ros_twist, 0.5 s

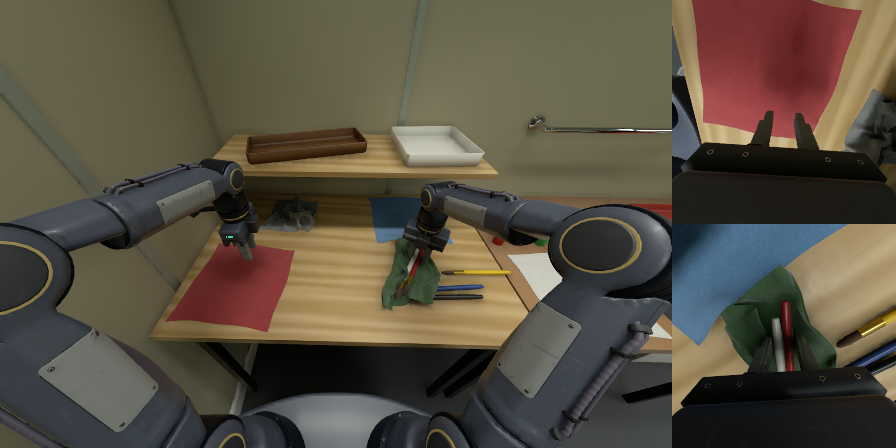R 495 -249 18, 0 0 -100, -52 -86 0, 34. L 459 234 91, 0 0 -100, 100 0 0, 30. Base. Head 0 42. Camera 56 0 550, 74 0 -67, 0 -100 0

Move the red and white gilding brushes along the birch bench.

right_twist: {linear: {x: -0.001, y: 0.000, z: -0.001}, angular: {x: 0.00, y: 0.01, z: 0.00}}
right_gripper: {position: 0.026}
left_twist: {linear: {x: 0.000, y: 0.000, z: 0.000}, angular: {x: 0.00, y: 0.00, z: 0.00}}
left_gripper: {position: 0.030}
cmd_vel: {linear: {x: 0.000, y: 0.000}, angular: {z: 0.000}}
head: {pan: 0.00, tilt: 0.00}
